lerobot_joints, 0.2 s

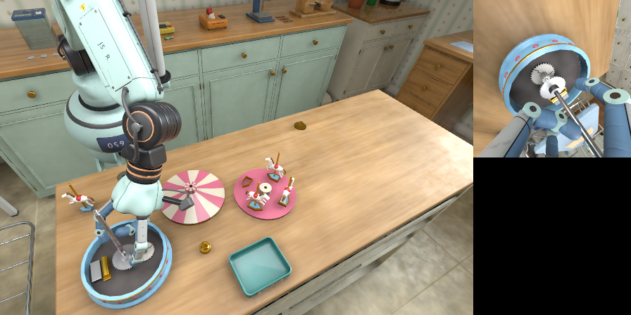R joints -10 27 98 -46 43 102, 548 -17 65, 26 -43 -87, 45 -74 50, 65, tips 0 29 102, 40 24 147, -40 23 147. Torso joints 225. Base. Camera 842 59 548, -62 33 -71, 45 89 3
{"j1.pos": -10.2, "j2.pos": 26.6, "j3.pos": 98.2, "j4.pos": -45.8, "j5.pos": 43.4, "j6.pos": 102.1, "grip.pos": 46, "thumb_x.pos": 0.0, "thumb_y.pos": 28.5, "thumb_z.pos": 102.2, "index_x.pos": 40.4, "index_y.pos": 23.5, "index_z.pos": 146.9, "middle_x.pos": -40.3, "middle_y.pos": 22.9, "middle_z.pos": 146.9, "t1.pos": 225.2, "forward.pos": 0.0, "left.pos": 0.0, "turn_left.pos": 0.0}

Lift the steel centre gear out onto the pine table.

{"j1.pos": -10.2, "j2.pos": 28.3, "j3.pos": 98.6, "j4.pos": -47.6, "j5.pos": 41.9, "j6.pos": 104.4, "grip.pos": 46, "thumb_x.pos": 0.0, "thumb_y.pos": 27.7, "thumb_z.pos": 101.5, "index_x.pos": 40.6, "index_y.pos": 23.7, "index_z.pos": 146.9, "middle_x.pos": -40.6, "middle_y.pos": 23.0, "middle_z.pos": 147.0, "t1.pos": 225.2, "forward.pos": 0.0, "left.pos": 0.2, "turn_left.pos": 0.0}
